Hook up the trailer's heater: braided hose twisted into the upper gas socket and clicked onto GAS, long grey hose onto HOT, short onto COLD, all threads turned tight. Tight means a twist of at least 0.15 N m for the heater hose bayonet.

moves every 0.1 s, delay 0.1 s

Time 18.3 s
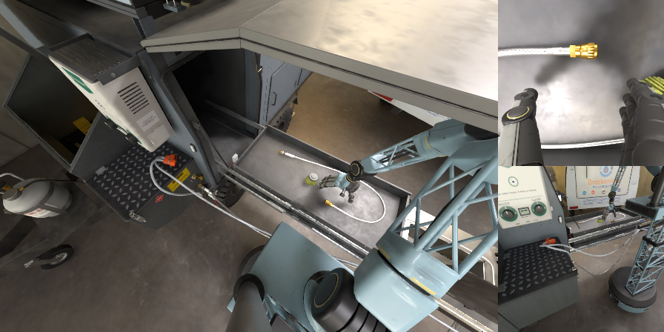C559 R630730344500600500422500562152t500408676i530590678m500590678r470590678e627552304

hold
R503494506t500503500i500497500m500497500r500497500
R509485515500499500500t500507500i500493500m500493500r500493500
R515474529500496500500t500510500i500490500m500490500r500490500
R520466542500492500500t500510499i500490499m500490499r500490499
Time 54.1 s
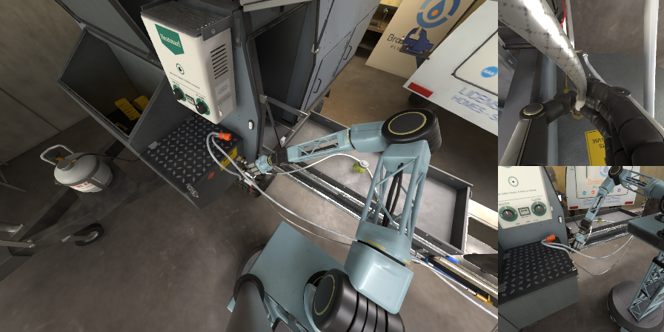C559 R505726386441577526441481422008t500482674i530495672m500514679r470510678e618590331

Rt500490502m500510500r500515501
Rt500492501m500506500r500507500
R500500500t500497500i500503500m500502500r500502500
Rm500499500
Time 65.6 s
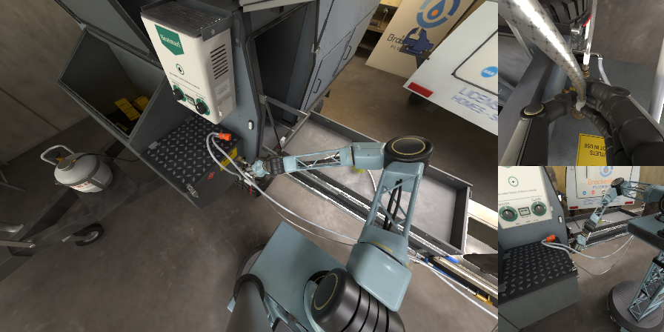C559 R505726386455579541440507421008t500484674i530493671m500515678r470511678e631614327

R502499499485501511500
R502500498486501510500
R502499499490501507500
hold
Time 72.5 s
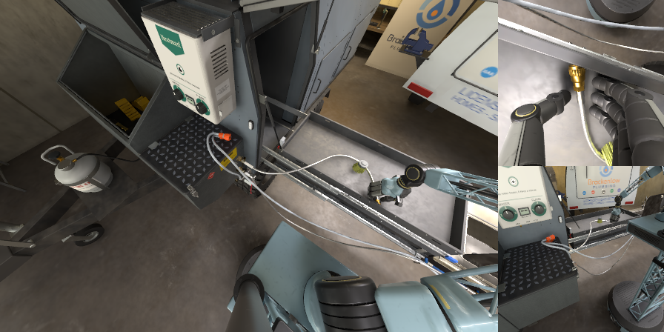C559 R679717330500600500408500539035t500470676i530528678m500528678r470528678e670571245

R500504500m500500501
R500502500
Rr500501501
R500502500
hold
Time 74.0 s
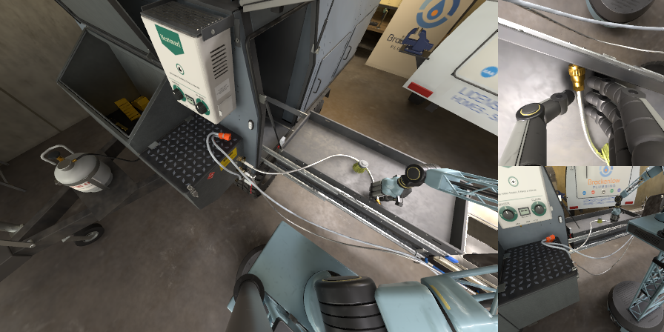C559 R679717330500600500408500539016t500477676i530518678m500517678r470518678e670571245

Rt500501500i500495500m500495500r500494500
Rt500499500i500495500m500495500r500493500
Ri500495500m500499500r500493499
Ri500498500r500492499
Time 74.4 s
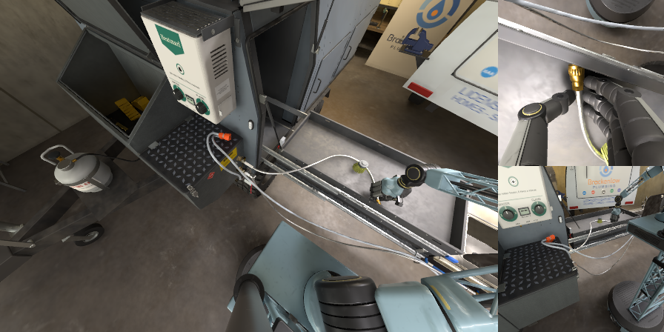C559 R679717330500600500408500539012t500478676i530513678m500513679r470516679e670571245

Ri500500499r500492499
hold
Rr500492499
Rr500492499
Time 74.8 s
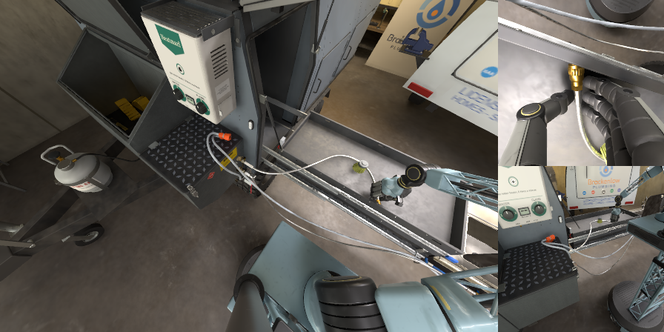C559 R679717330500600501408500539014t500476676i530512678m500513679r470513679e670571244

R502503499r500491498
Rt500509497i500497499m500495498r500493497
Rt500523490i500489496m500488495r500486493
Rt500535482i500482492m500482492r500480490
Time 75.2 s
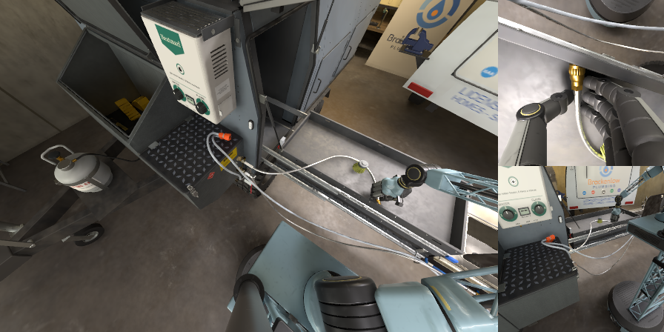C559 R679717330500600501408499539013t500476676i530512678m500512678r470510680e670571244

Rt500537480i500480491m500482491r500477489
R500502499
hold
R502496502498501500500
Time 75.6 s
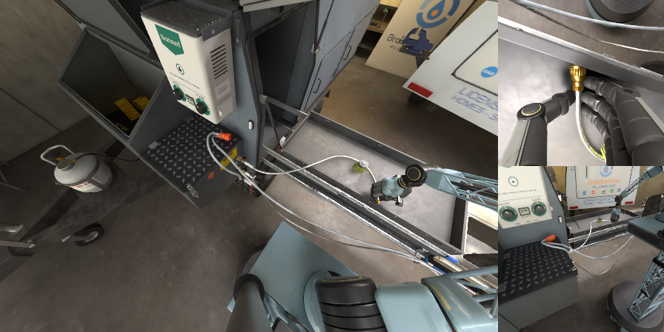C559 R679717330500600501408499539007t500479675i530512678m500510677r470511679e670571244

R506484507496501501500
R510471513495500501500e497495507
R512463517494500502500
R513461517494501502500
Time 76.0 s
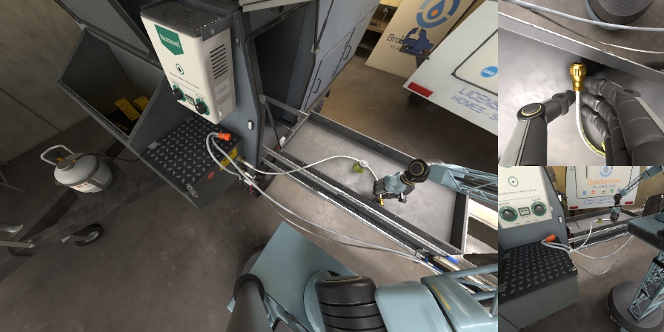C559 R681712332499600497408500539007t500479675i530512678m500510677r470511679e669570246

R513461518494501503500
R511460516494501503500e495495512
R509459515494502504500e495496512
R507458513495505505500e495496511
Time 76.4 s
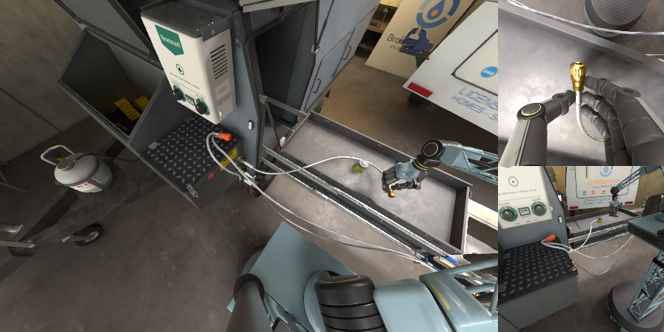C559 R686696338494599489408499540007t500480675i530512678m500510677r470511679e667567250

R505457512495507506500e495495510
R500453509495510508500e495494507
R495447505496513511500e496492502
R490447500497517513500e497491495
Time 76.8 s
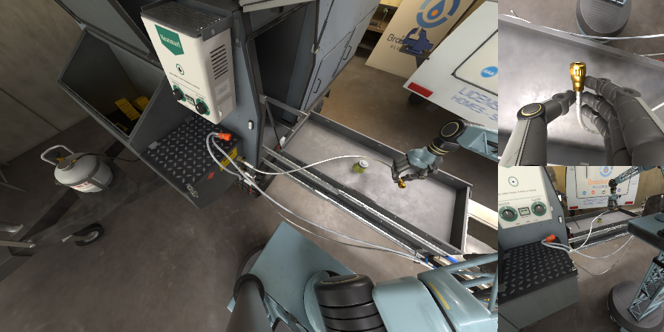C559 R687678343485597483412494547007t500480674i530512678m500510677r470511679e665565254

R486450496497519514500e498491489
R482456493497520514500e498490484
R477457493498520513500e497487481
R470459492497521512500
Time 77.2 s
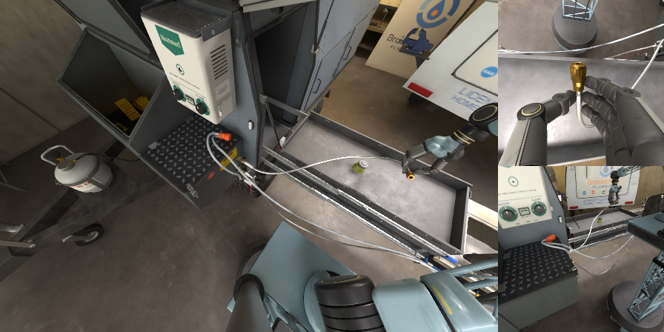C559 R681658342464592486428482567007t500480674i530513678m500511678r470511680e664561251

R460462490496521511500
R450467489494520509500
R442474489493517507500
R436480490492515505500
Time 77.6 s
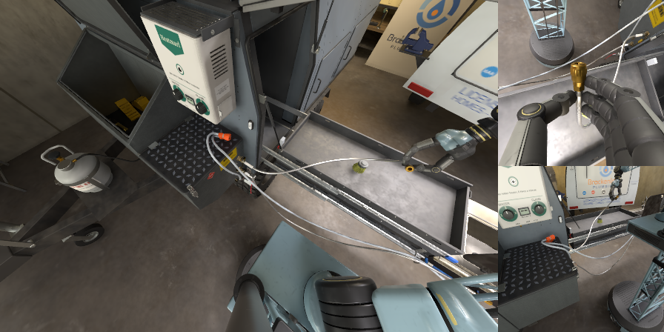C559 R666643340448585493452477585007t500481674i530513678m500511678r470511680e659551242

R434486490491513503500e476467489
R434490490490512501500e474468492
R433492490490511501500
R432491490491511501500
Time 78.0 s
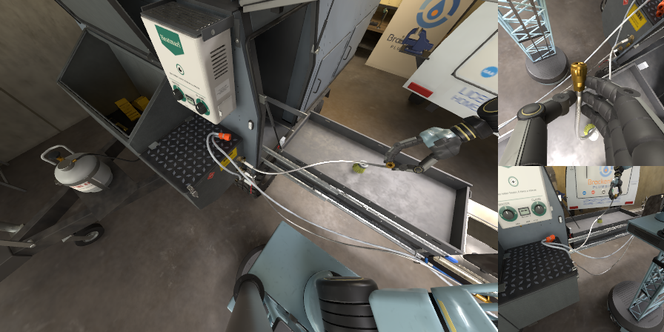C559 R637636336443582493471488595007t500481674i530513678m500511678r470511680e646535238

R432491490491511501500
R432491490491510500500
R433492490490510501500
R433492490490510501500
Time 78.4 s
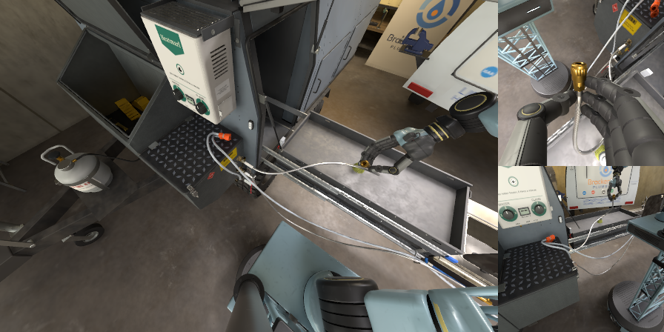C559 R611632333442581491485500599007t500481674i530513679m500511678r470511679e632522238

R433492490491511501500
R432492491491511501500e465477501
R432493493492511501500e467480502
R433496496493510501500e469483504
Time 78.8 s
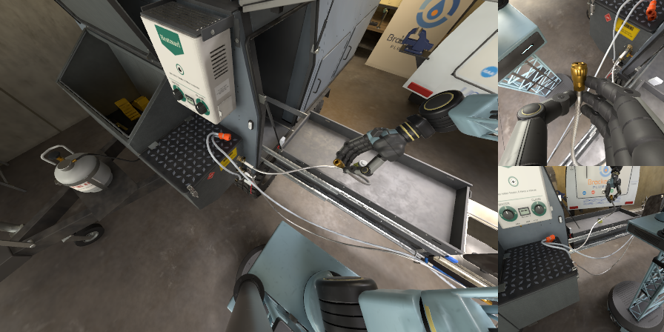C559 R587629330440579489497512599007t500481674i530513679m500511678r470511679e621514239

R433497499494510502500
R432499502496510502500
R433501505498510502500
R447502505499508502500
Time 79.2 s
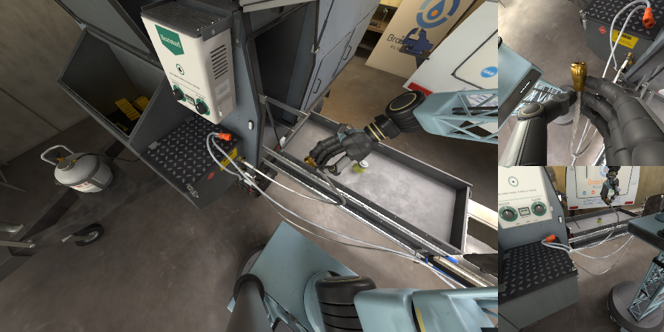C559 R560627330437577491511521597007t500481674i530513679m500511678r470511679e609508242

R472502502
R493501500
hold
hold
